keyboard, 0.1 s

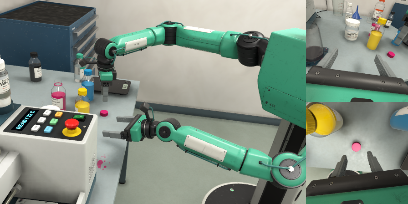R -146 554 1075, 0 100 1, -25 -1 97, 52. L -79 557 849, -91 25 33, 34 -1 94, 96. Camera 650, 5 46 89, 99 -11 0

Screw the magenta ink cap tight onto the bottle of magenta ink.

R> f6
